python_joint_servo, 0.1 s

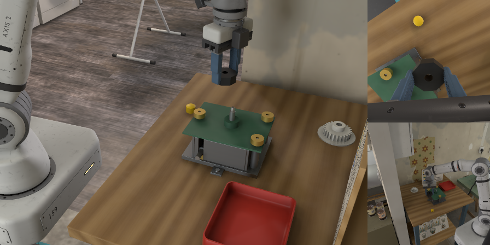R joints -33 14 101 0 66 60, 466 262 992, 0 -1 -100, 46 89 -1, 47. Torso joints 385. Base. Camera 641 -534 1412, -27 78 -56, 95 33 0
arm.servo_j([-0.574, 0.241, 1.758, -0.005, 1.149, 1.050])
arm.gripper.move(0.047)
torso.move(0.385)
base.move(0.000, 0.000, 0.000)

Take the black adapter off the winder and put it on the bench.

arm.servo_j([-0.666, 0.282, 1.763, 0.001, 1.101, 1.139])
arm.gripper.move(0.038)
